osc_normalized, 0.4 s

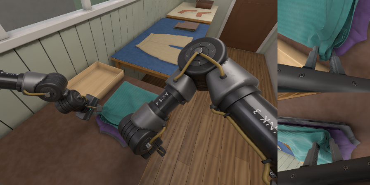R 414 50 73, 56 18 -81, -81 30 -50, 28. L 499 281 75, 47 -18 -87, -81 30 -50, 28. Base. Head 9 46. Camera 130 13 627, 69 10 -72, 15 -99 0

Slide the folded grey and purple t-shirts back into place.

[0.001, -0.003, 0.005, 0.000, 0.000, 0.000, 0.13, 0.001, 0.000, 0.005, 0.000, 0.000, 0.000, 0.15, 0.000, 0.000, 0.000, 0.000, 0.000]
